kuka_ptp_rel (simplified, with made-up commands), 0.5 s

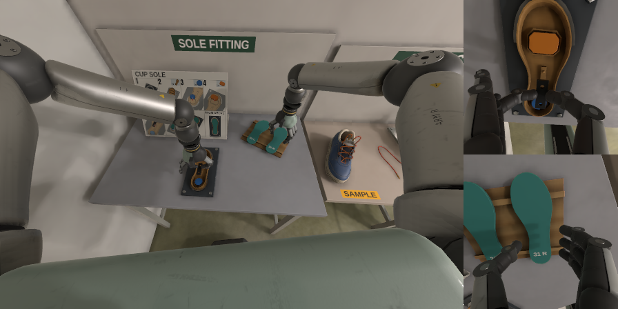R joints 100 31 -125 71 -64 18 -98, 630 -295 69, -1 0 -100, -65 -76 0, 63, tips 0 -41 145, 23 39 147, 0 39 147, -23 39 147. L joints 107 19 -129 106 -54 7 -104, 485 105 56, -1 0 -100, -14 -99 0, 12, tips 0 17 129, 23 -87 141, 0 -13 131, -23 -78 145. Torso joints 777. Base. Camera 128 -7 653, 57 -5 -82, -9 -100 0

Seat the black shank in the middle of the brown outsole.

R: PTP_REL {A1 -2.25, A2 -0.55, A3 -0.12, A4 -0.96, A5 2.04, A6 -1.24, A7 -0.17}
R: GRIP(62.5)
L: PTP_REL {A1 -1.94, A2 -1.25, A3 -0.56, A4 -3.28, A5 0.78, A6 -0.03, A7 -1.46}
L: GRIP(0.0)
